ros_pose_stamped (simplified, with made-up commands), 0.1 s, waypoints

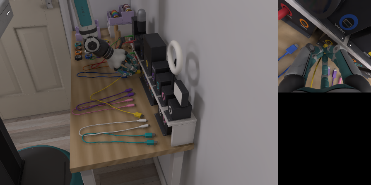R 651 95 69, 72 4 -69, -16 -96 -23, 10, tips 0 -13 145, 9 -3 144, 7 10 144, -7 12 144, -10 -4 144. Base. Camera 470 -896 682, 16 78 -60, 97 -22 -2
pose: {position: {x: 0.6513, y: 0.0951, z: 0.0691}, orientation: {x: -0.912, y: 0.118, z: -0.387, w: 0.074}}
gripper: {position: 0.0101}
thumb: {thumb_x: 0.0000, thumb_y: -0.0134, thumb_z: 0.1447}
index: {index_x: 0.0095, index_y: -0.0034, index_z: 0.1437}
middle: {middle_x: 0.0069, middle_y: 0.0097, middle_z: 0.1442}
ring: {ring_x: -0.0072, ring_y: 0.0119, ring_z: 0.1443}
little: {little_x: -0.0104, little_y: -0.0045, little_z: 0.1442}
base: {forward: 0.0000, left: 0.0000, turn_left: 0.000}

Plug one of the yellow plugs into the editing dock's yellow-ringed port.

pose: {position: {x: 0.6561, y: 0.0937, z: 0.0663}, orientation: {x: -0.912, y: 0.113, z: -0.387, w: 0.076}}
gripper: {position: 0.0000}
thumb: {thumb_x: 0.0000, thumb_y: -0.0115, thumb_z: 0.1437}
index: {index_x: 0.0076, index_y: -0.0023, index_z: 0.1427}
middle: {middle_x: 0.0056, middle_y: 0.0079, middle_z: 0.1425}
ring: {ring_x: -0.0061, ring_y: 0.0080, ring_z: 0.1423}
little: {little_x: -0.0094, little_y: -0.0030, little_z: 0.1426}
